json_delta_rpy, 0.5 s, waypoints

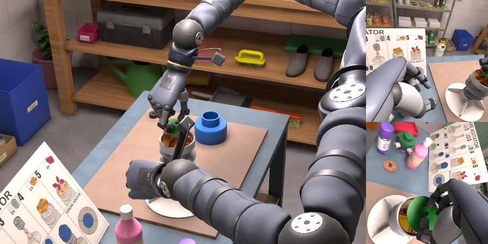R 495 9 228, -5 -11 -99, 32 94 -12, 11, tips 18 28 107, 18 64 108, 6 45 64, -10 41 58, -22 41 52. L 442 246 260, 3 -71 -70, -100 -5 0, 8, tips 15 -30 124, 16 -64 125, 6 -43 74, -10 -40 66, -22 -39 59. Base. Camera 17 1151 1040, 31 -78 -54, -94 -35 -4

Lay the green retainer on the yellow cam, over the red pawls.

{"right": {"position": {"x": 0.4, "y": 0.1, "z": -12.2}, "grip": 0.00, "thumb": {"thumb_x": -1.0, "thumb_y": 3.0, "thumb_z": -3.0}, "index": {"index_x": 0.0, "index_y": -4.0, "index_z": -1.0}, "middle": {"middle_x": 0.0, "middle_y": 0.1, "middle_z": 0.0}, "ring": {"ring_x": 0.0, "ring_y": 1.0, "ring_z": -1.0}, "little": {"little_x": 0.6, "little_y": -0.8, "little_z": 0.5}}, "left": {"position": {"x": 0.0, "y": -0.2, "z": 0.1}, "thumb": {"thumb_x": 0.1, "thumb_y": 0.0, "thumb_z": 0.1}, "index": {"index_x": -0.5, "index_y": -0.6, "index_z": -0.1}, "middle": {"middle_x": 0.0, "middle_y": -0.1, "middle_z": 0.2}, "ring": {"ring_x": 0.0, "ring_y": 0.2, "ring_z": -0.5}, "little": {"little_x": 0.3, "little_y": 0.1, "little_z": -0.6}}, "base": {"forward": 0.1, "left": 0.0, "turn_left": 0.0}}
